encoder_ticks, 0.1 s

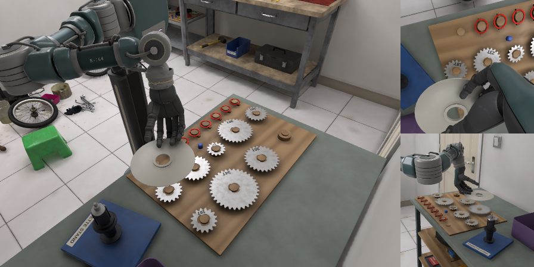R joints 93 77 -87 116 76 -94 -80, 464 -391 207, 43 -68 -59, -23 55 -80, 66, tips 27 -13 123, 21 58 125, 4 77 126, -12 58 121, -28 63 109. Torso joints 711. Base. Camera 815 -719 653, -42 61 -67, 84 55 -4
3110,2920,1060,3369,2913,977,1137,66,27,-13,123,21,58,125,4,77,126,-12,58,121,-28,63,109,711,0,0,2048

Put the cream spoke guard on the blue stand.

3108,3010,1077,3360,2920,987,1043,63,27,-14,123,21,62,126,4,68,124,-12,62,122,-28,63,109,711,0,0,2048
